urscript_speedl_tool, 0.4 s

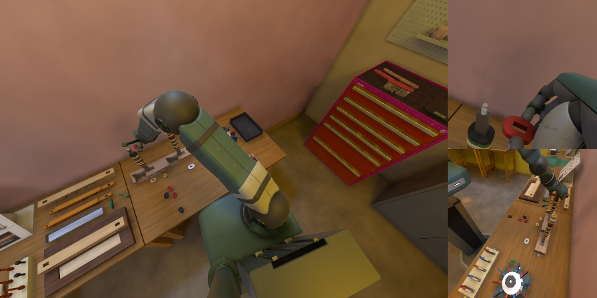R -449 690 452, -37 91 -19, -45 0 89, 13, tips 18 26 107, 18 65 108, 6 43 69. Base. Camera 978, 0 84 54, 100 0 0

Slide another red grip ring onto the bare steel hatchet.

speedl(in_tool([0.065, 0.028, -0.021, 0.01, 0.02, -0.01]), a=5)
rq_move(229)
set_thumb([0.000, 0.000, 0.000])
set_index([0.000, 0.000, 0.000])
set_middle([0.000, 0.000, 0.000])
set_base([0.000, 0.000, 0.000])
